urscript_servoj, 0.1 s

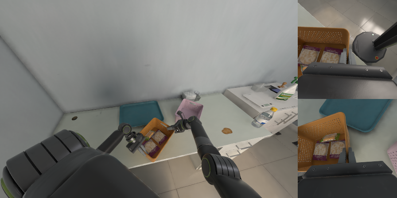R joints 53 -16 24 40 -67 -69, 576 162 92, -10 67 -73, 97 -10 -22, 7. L joints -11 23 113 63 -93 -86, 323 211 95, 2 -65 -76, -99 9 -9, 5. Torso joints 789. Camera 125 49 759, 63 42 -65, 55 -83 0
servoj([0.9236, -0.2879, 0.4202, 0.6932, -1.1739, -1.2072]) # right
rq_move(239) # right
servoj([-0.1934, 0.3930, 1.9763, 1.1003, -1.6265, -1.4976]) # left
rq_move(244) # left
set_torso([0.789])

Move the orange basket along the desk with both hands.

servoj([0.9341, -0.2844, 0.4010, 0.7043, -1.1780, -1.2244]) # right
rq_move(254) # right
servoj([-0.1905, 0.3900, 1.9720, 1.0941, -1.6333, -1.4980]) # left
rq_move(254) # left
